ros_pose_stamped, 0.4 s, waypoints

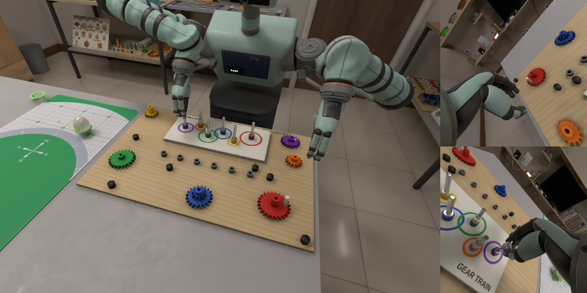R 537 -115 79, 0 0 -100, 100 -1 0, 8, tips 12 28 105, 20 50 106, 6 46 106. L 637 254 126, 0 0 -100, -100 0 0, 29, tips 13 -19 104, 20 -60 105, 5 -60 105. Base. Camera 1075 151 482, -71 -19 -67, -29 96 3
right_pose: {position: {x: 0.5370, y: -0.1149, z: 0.0787}, orientation: {x: -0.710, y: -0.705, z: 0.001, w: 0.000}}
right_gripper: {position: 0.0076}
right_thumb: {thumb_x: 0.0122, thumb_y: 0.0276, thumb_z: 0.1046}
right_index: {index_x: 0.0201, index_y: 0.0500, index_z: 0.1059}
right_middle: {middle_x: 0.0058, middle_y: 0.0456, middle_z: 0.1063}
left_pose: {position: {x: 0.6373, y: 0.2544, z: 0.1262}, orientation: {x: -0.706, y: 0.708, z: 0.001, w: 0.001}}
left_gripper: {position: 0.0286}
left_thumb: {thumb_x: 0.0126, thumb_y: -0.0190, thumb_z: 0.1044}
left_index: {index_x: 0.0201, index_y: -0.0603, index_z: 0.1052}
left_middle: {middle_x: 0.0052, middle_y: -0.0599, middle_z: 0.1054}
base: {forward: 0.0000, left: 0.0000, turn_left: 0.000}

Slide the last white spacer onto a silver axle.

right_pose: {position: {x: 0.5363, y: -0.1143, z: 0.0539}, orientation: {x: -0.708, y: -0.706, z: 0.000, w: 0.001}}
right_gripper: {position: 0.0000}
right_thumb: {thumb_x: 0.0136, thumb_y: 0.0329, thumb_z: 0.1029}
right_index: {index_x: 0.0192, index_y: 0.0459, index_z: 0.1046}
right_middle: {middle_x: 0.0058, middle_y: 0.0450, middle_z: 0.1061}
left_pose: {position: {x: 0.6373, y: 0.2544, z: 0.1262}, orientation: {x: -0.708, y: 0.707, z: -0.001, w: -0.004}}
left_gripper: {position: 0.0283}
left_thumb: {thumb_x: 0.0127, thumb_y: -0.0190, thumb_z: 0.1050}
left_index: {index_x: 0.0193, index_y: -0.0601, index_z: 0.1057}
left_middle: {middle_x: 0.0052, middle_y: -0.0591, middle_z: 0.1056}
base: {forward: -0.0004, left: 0.0001, turn_left: 0.000}
